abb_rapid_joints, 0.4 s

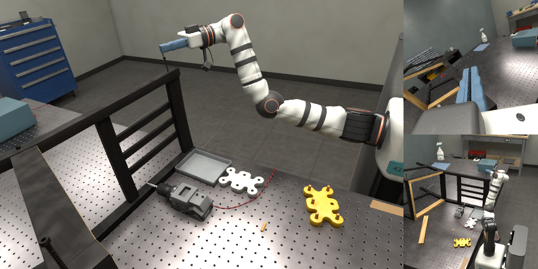R joints 115 66 62 22 -87 -20, 252 -710 399, 79 -61 -7, -61 -78 -14, 3. Torso joints 529. Camera 876 -182 627, -68 -47 -56, -51 86 -10
MoveAbsJ [114.8,65.5,62.0,22.2,-87.2,-19.6], vmax, fine, tool0;
g_MoveTo 3.2;
Set_torso [529.0];

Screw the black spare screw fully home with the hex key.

MoveAbsJ [132.9,64.5,48.1,27.0,-89.0,-33.7], vmax, fine, tool0;
g_MoveTo 2.3;
